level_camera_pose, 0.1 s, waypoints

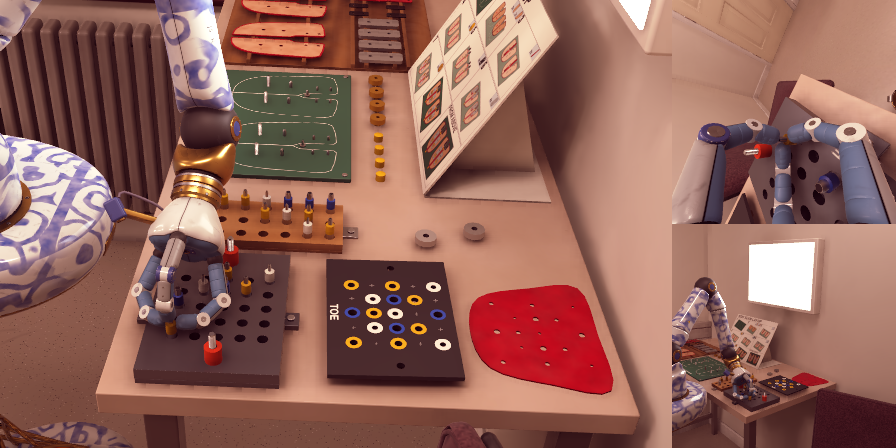R -159 660 715, -11 54 -83, 7 84 54, 12, tips 0 -14 131, 12 6 132, -13 6 133. Base. Camera 702, 3 58 81, 100 -4 0
R460665429489554417507584554012t500500500i500500500m500500500 B500500500

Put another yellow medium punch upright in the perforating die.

R460665429489555417507583555018t500495501i503503500m497503499 B501501500
